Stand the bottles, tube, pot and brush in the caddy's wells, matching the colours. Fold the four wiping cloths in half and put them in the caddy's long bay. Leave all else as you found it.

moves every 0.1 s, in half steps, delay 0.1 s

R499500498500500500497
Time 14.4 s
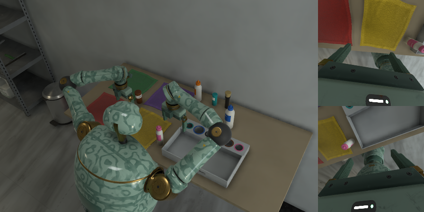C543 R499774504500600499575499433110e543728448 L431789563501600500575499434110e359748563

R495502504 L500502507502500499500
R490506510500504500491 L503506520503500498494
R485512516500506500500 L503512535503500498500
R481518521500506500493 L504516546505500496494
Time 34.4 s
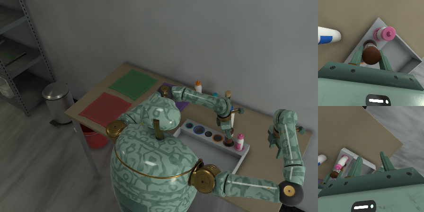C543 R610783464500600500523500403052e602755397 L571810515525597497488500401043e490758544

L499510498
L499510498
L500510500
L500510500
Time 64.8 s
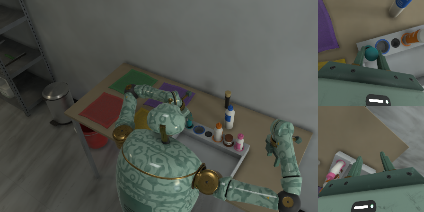C543 R610799464500600500523500403052e605778400 L520810550541588522547500412033e440781578

L497500500
L496504501
L497506500
L497506500
L499506498
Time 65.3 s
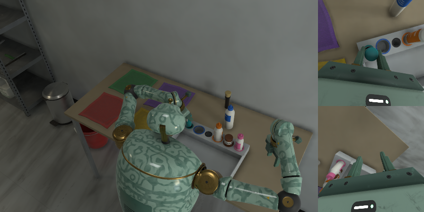C543 R610799464500600500523500403052e605778400 L520811550541588522547500412033e440782578

L499508498
L499508498
L500506500
L500504500
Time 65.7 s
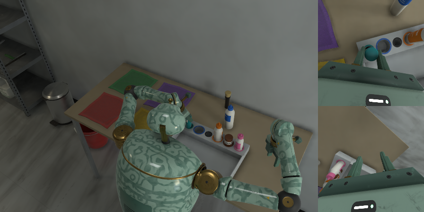C543 R610799464500600500523500403052e605778400 L520813550541588522547500412033e440783578

L499502498
hold
hold
L499498498
L500496500
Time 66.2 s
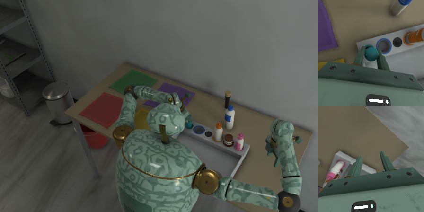C543 R610799464500600500523500403052e605778400 L520813550541588522547500412033e440783578

L501494502
L502496503
L501500502
L500502500
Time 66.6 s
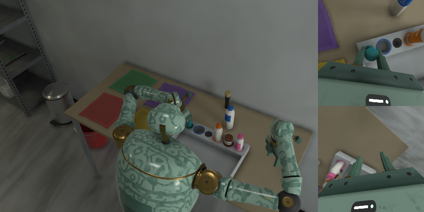C543 R610799464500600500523500403052e605778400 L520812551541588522547500412033e440783578

L500504500
L500506500
L499506498
L499504498
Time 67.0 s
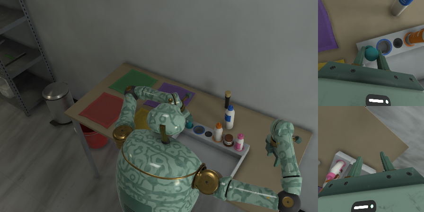C543 R610799464500600500523500403052e605778400 L521813551542588523547500412033e440784578

hold
hold
hold
L499504498
L499508498
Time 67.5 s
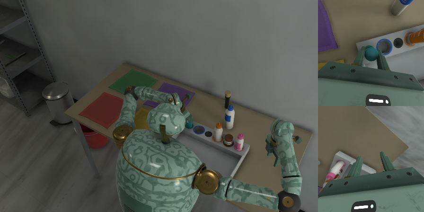C543 R610799464500600500523500403052e605778400 L521814551541588522547500412033e440785578

L500512500
L500514500
L499516498
L499516498
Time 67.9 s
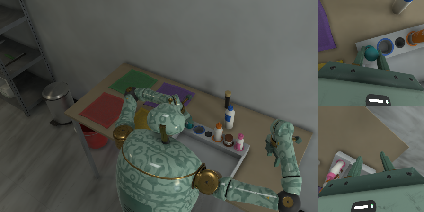C543 R610799464500600500523500403052e605778400 L521818551541588522547500412033e440787578

L499516498
L499516498e502520499
L499514498
L499512498
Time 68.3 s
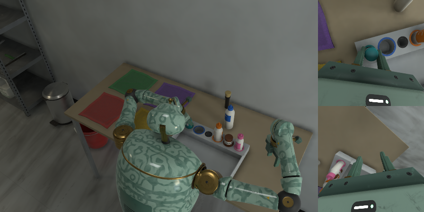C543 R610799464500600500523500403052e605778400 L521821551542588522547500412033e440791578

L497508500
L497506500
hold
hold
L499502498500500500519
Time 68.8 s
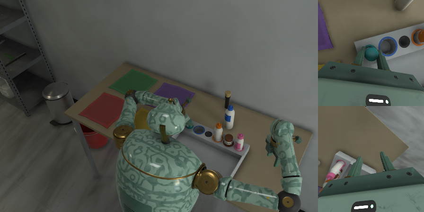C543 R610799464500600500523500403052e605778400 L521822551542588523547500412033e439792578

L499500498
hold
hold
hold
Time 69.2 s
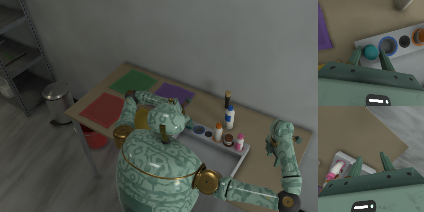C543 R610799464500600500523500403052e605778400 L520823551542588523547500412052e439792578

hold
hold
hold
hold
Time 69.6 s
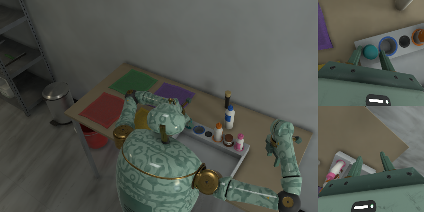C543 R610799464500600500523500403052e605778400 L520823551542588523547500412052e439792578

hold
L499496498
L495486496
L491474494
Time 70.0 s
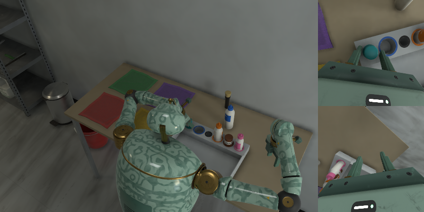C543 R610799464500600500523500403052e605778400 L520822551542588523547500412052e439791578

L487462492
L488452494
L498444507
L513444525500498497503
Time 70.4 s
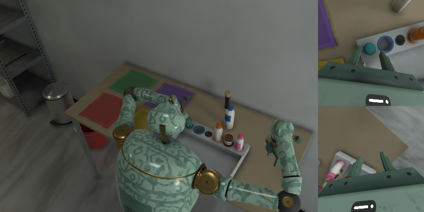C543 R610799464500600500523500403052e605778400 L518813550542588523547500412052e438782578

L536460543504496495500
L557480557505496494500e527516500
L564490564504498492500e536532498
L564492564504498492500e538530497
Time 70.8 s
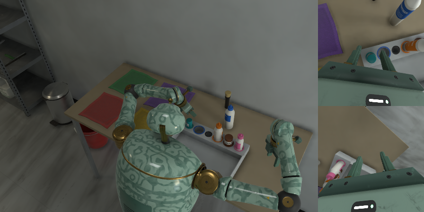C543 R610799464500600500523500403052e605778400 L527806560544586525549500413055e443784577

L566494560505498494500e545526494
L571496557507498492503
L575500555505498494500
L577502551504498495500
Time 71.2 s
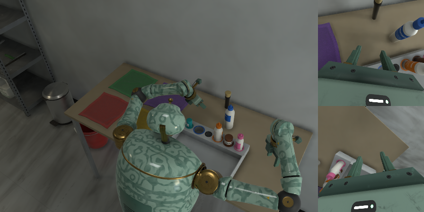C543 R610799464500600500523500403052e605778400 L543804573548583528550500413058e454788576

L579504547505500494500
L578506542505500494500
L574508540504500495500
L569508536504500495500
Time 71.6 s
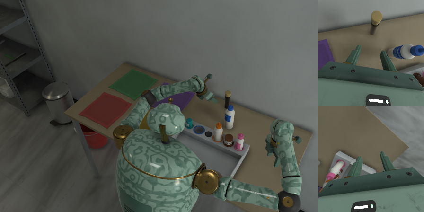C543 R610799464500600500523500403052e605778400 L560805583550581530550500414058e468790571

L560506531
L551504525505500496500
L539502519
L528502514502500496500
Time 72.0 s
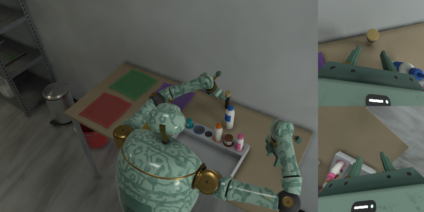C543 R610799464500600500523500403052e605778400 L573807590552580531550500414058e477789565

L514500509
hold
hold
hold
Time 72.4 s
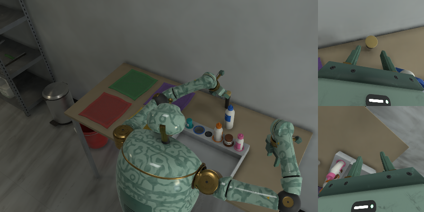C543 R610799464500600500523500403052e605778400 L575807591553579531550500414058e479789564

L504508502
L510516507500500500497
L514524509
L517528513500500500496
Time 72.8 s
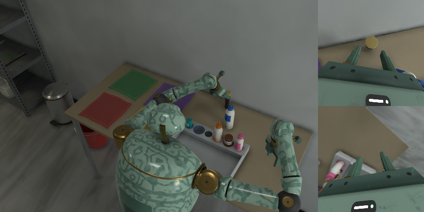C543 R610799464500600500523500403052e605778400 L577809593553579531550500414055e481790563

L517528513
L515526511
L511520509
L509512506
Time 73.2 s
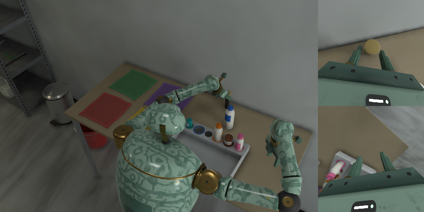C543 R610799464500600500523500403052e605778400 L581816595553579531551500414051e484792560

L505506504
hold
hold
hold
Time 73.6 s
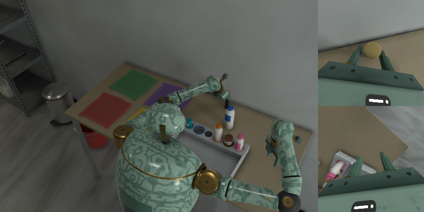C543 R610799464500600500523500403052e605778400 L582817596553579531550500414051e485792559

L499498498500500500496
hold
L499498498502500499496
hold
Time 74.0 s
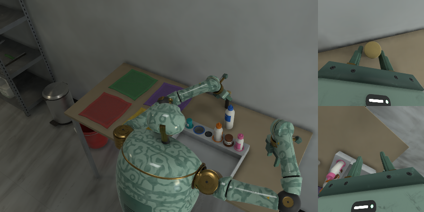C543 R610799464500600500523500403052e605778400 L582817596553579531551500414043e485792560

L497498500500500500496
hold
L500498500500500500496
hold
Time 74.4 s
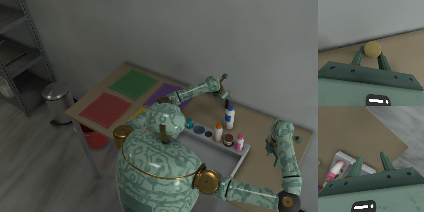C543 R610799464500600500523500403052e605778400 L582817596553579531551500414035e485792560

L499498498500500500496
hold
L499498498500500500496
hold
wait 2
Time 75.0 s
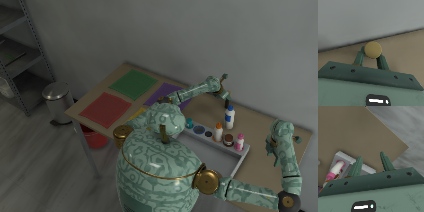C543 R610799464500600500523500403052e605778400 L582817596553579531551500414032e485792560

L499486498
L496472498
L489460491
L481456484500502500500
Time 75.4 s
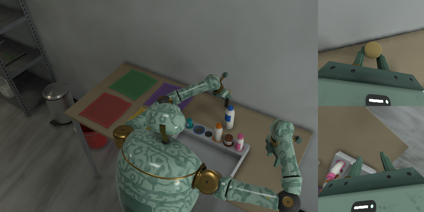C543 R610799464500600500523500403052e605778400 L581812595553579531550500414032e484790560

L466462473500506500500
L452468461500508500500
L444472454498508501500
L443474453498508501500
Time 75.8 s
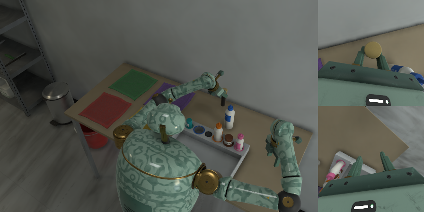C543 R610799464500600500523500403052e605778400 L571805588555578529546501411032e475791567

L443476450498508501500
L447476447498510501500e452490523
L450480442498514501500
L453484435498520501500
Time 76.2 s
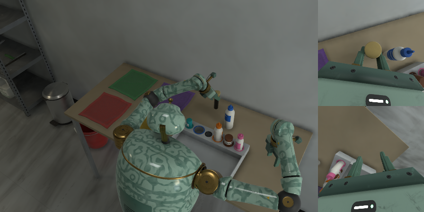C543 R610799464500600500523500403052e605778400 L559800576557578525539501408032e464790572

L459490431498526501500
L466494426498530501500
L469498424498530501500
L471500422498530501500
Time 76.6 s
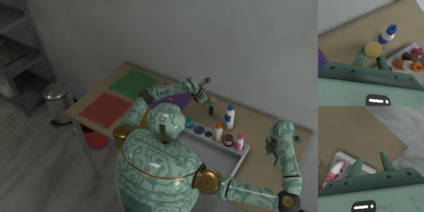C543 R610799464500600500523500403052e605778400 L551798561561579513519501402032e458791574

L472500421498532501500
L474500420498532501500
L478504422498530501500e502514499
L482510429497528500500
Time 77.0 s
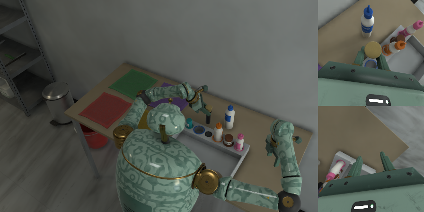C543 R610799464500600500523500403052e605778400 L545799544561579498496501400032e456792575

L494516440499520498500
L503520453500514500500
L508520467500510500500
L506514478500506500500
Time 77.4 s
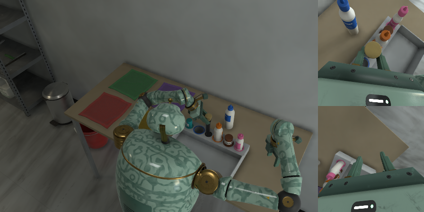C543 R610799464500600500523500403052e605778400 L545803533561579491484501401032e459796573

L502506489
hold
L500500497
hold
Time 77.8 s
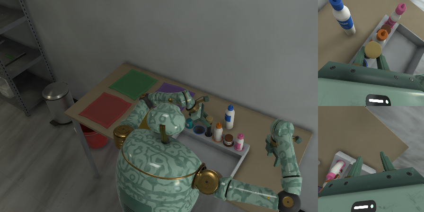C543 R610799464500600500523500403052e605778400 L546804532561579490483501401032e460796573

hold
L497500500
L498504501
L498508501
L500508500
